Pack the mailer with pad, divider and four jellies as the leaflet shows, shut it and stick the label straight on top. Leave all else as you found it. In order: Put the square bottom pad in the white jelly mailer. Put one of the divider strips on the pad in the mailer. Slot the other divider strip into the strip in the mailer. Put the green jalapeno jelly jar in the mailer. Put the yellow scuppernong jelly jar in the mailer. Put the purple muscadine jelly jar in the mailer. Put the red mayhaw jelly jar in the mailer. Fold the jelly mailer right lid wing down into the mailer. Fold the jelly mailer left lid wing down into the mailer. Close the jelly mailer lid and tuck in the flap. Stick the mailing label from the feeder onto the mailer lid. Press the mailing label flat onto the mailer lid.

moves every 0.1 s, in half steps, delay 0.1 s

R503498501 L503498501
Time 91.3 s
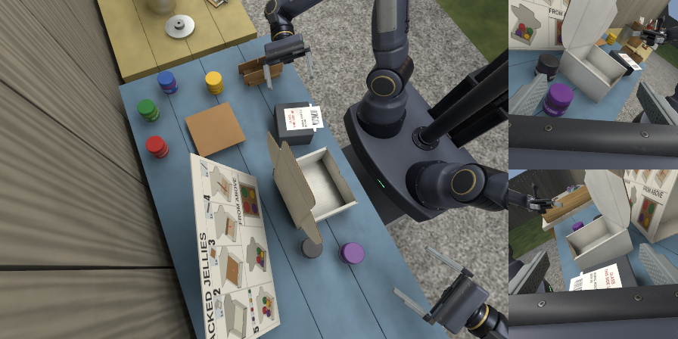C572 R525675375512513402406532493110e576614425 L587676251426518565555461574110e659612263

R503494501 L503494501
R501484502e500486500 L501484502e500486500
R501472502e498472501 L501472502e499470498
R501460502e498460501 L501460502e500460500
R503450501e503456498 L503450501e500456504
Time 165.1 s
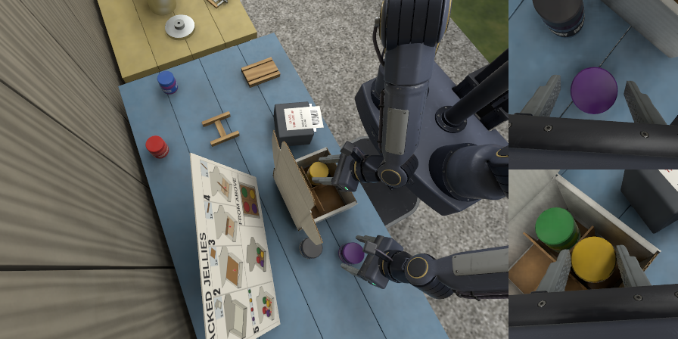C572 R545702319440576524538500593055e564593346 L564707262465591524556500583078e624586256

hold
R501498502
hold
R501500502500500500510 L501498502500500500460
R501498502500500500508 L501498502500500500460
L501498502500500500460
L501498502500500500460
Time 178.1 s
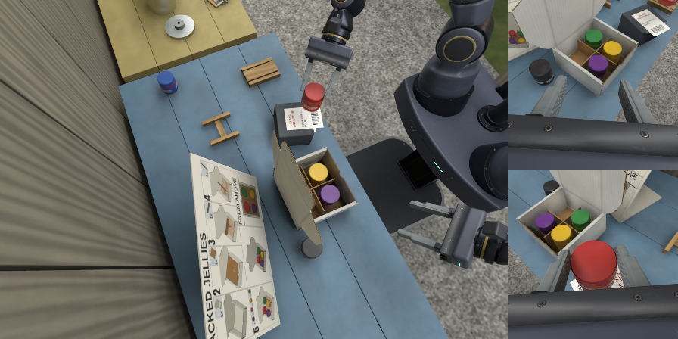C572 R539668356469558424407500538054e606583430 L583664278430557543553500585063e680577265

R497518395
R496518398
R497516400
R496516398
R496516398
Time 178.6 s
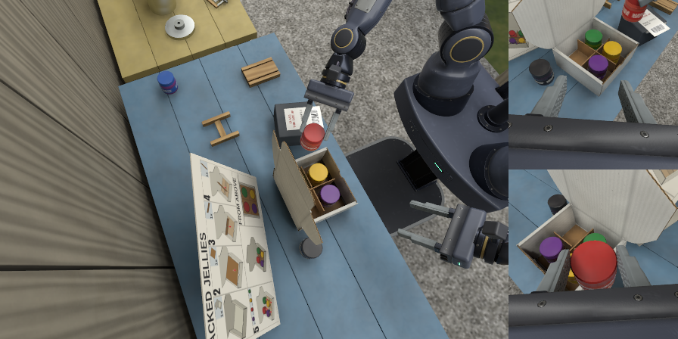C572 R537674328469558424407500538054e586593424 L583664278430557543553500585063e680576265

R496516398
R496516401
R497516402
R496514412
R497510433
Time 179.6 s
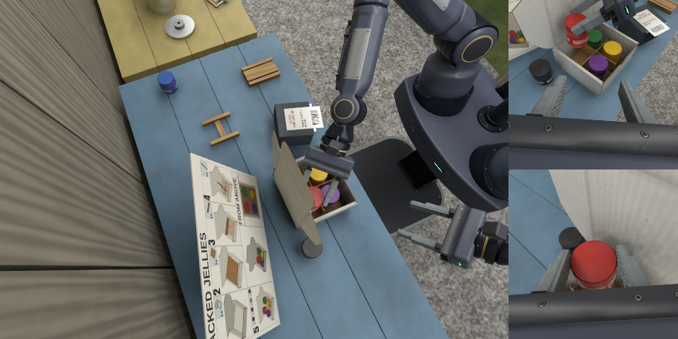C572 R535681292469557424407500538054e567607403 L583664278430557543553500585063e680576265

hold
R503520501
R503544501
R501564502
R499572503
R501572502
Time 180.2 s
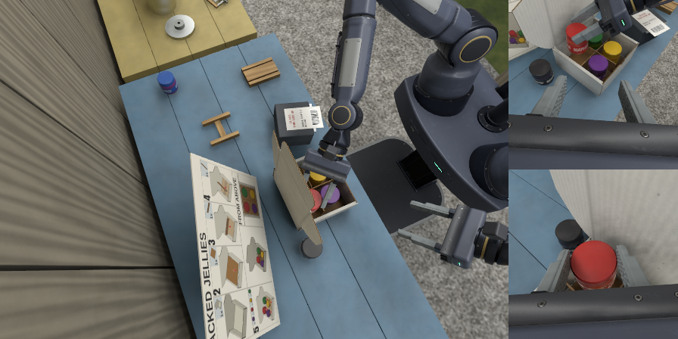C572 R535692292469558424407500538054e559624406 L583664278430557543553500585063e680576265

R503556501
R504540502
R501526502
R501512502
hold
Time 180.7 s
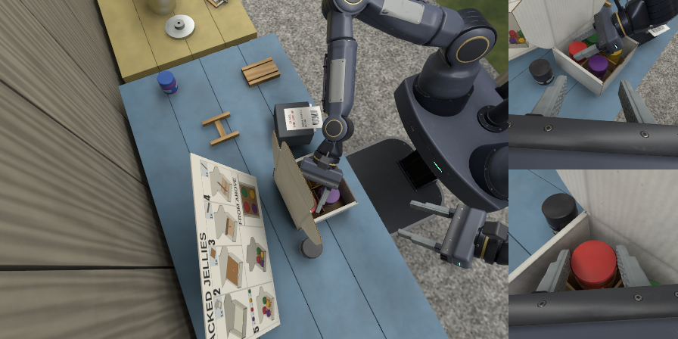C572 R535704292469557424407500538054e556636407 L583664278430557543553500585063e680576265

hold
R501498502
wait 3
R503498501500500500510 L483494492499508498463
R503498501500500500508 L463490483496516498500
L443490475495524496500
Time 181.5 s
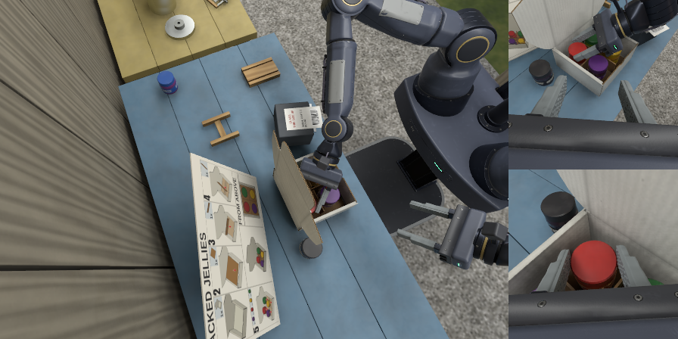C572 R535704293469557424407501538054e556636407 L580663277433558546556500583063e677578262

R500496500 L432488468494528494500
R500482500501500502500 L424486463492530495500
R502462503 L425484465492530495500
R506434510500498500500 L424482463492532495500
R511416521500494500500 L424484463492532495500
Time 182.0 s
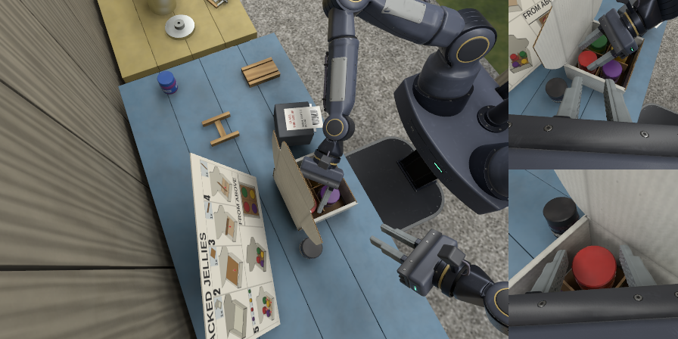C572 R535698293469558424407500538062e558626407 L561660268450564558577501564026e655588252

R522420545502484499500 L425484465494530494500
R530432569504476500500 L427486468492528495500
R529434583503474501500 L434500483493524497500
R527434587502472499500 L446516501496518498500
R512436592505466497500 L462522515497510499500
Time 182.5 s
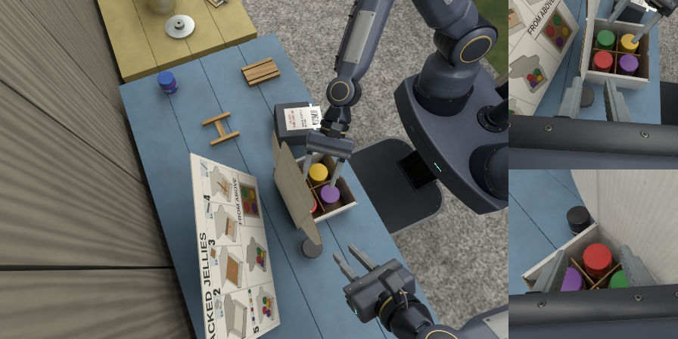C572 R541679308483559421402499521062e581591409 L542658260471570565591500541026e630606250

R493440590508464497500 L480520520
R465448582509464499500 L493510514
R437456569510466501500
R418466557510468501500
R410470548510470501500 L502500499500500500500
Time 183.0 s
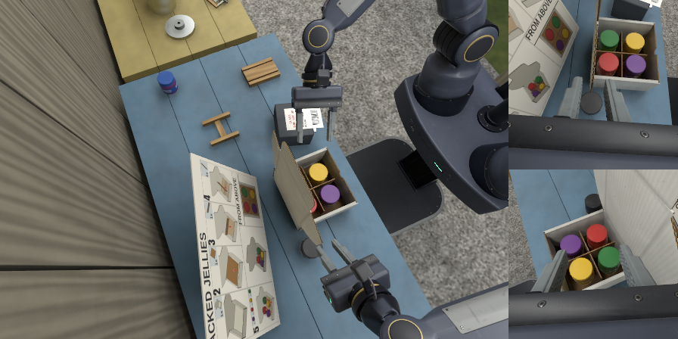C572 R532664329508564424401499489062e585588408 L537662263472571565592500539026e627607251

R408474542510472501500
R412476537508472502500 L503498501
R428488525507476503500
R444502509507482503500
R470516491504488502500
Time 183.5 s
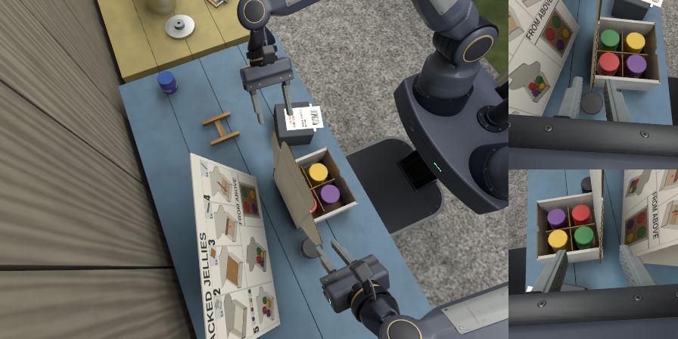C572 R510658339525570433406500465062e568605400 L537662263473571565592500539026e627607251

R494524480
R505518482
R505506492500500500500
hold
hold
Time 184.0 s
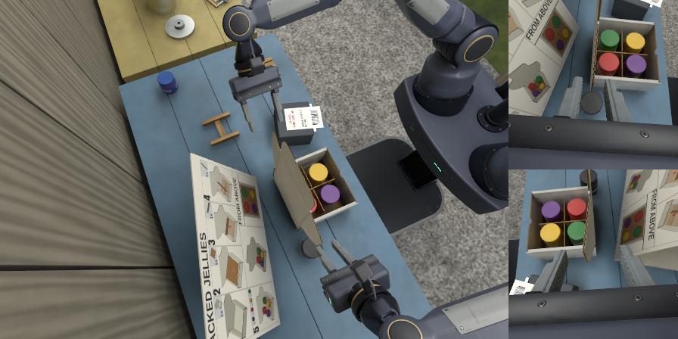C572 R507662335527571435408500461062e566608397 L537662263473571565592500539026e627607250

R508510490500500500460 L499512513500500500490
R514522477500500500460 L493524523
R515530471500500500460 L491530530
R513528473500500500460 L491528530
R510522479498500501470 L493524526
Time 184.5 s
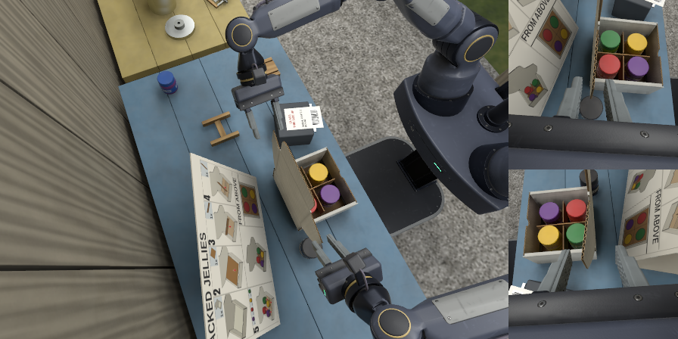C572 R509668331527571435408500461038e565608395 L535668268473571565592500539017e625608251

R509516485 L495516518
R506508491500502500500 L499508510
hold
hold
hold
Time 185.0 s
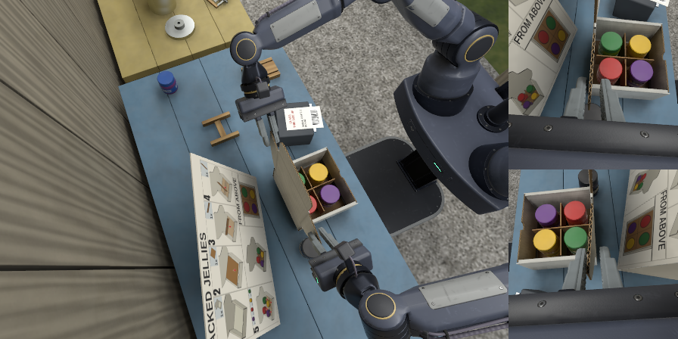C572 R511671328527571435408500462015e565608394 L534671271473571565592500539016e624609252

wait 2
R504498502500506500497 L504498502500494500497
R507498503500514500500 L505498504500486500500
R511496502500524500500 L510498505500476500500
R514498503500532500500 L513498506500468500497
R515498505500536500497e533458529 L515498505498464501500
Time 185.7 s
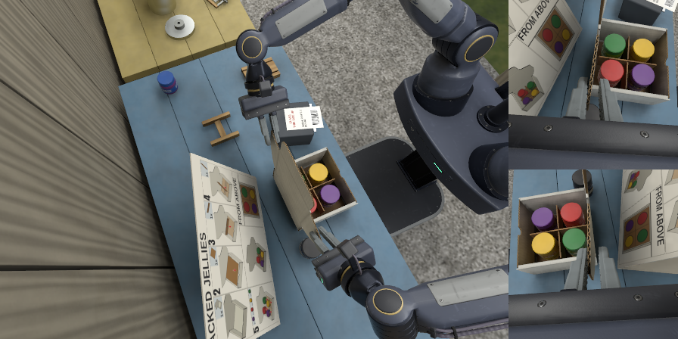C572 R512671328518571432403500475012e571601398 L535671272464571561586500551011e630602252

R515498505500536500500 L514498507498464501497
R514498503501536502497 L513498509500464500500
R516498499501536502500 L512498511500462500497
R513498499500538500497 L510498512500464500500
R514498500500538500500 L508498509500462500500
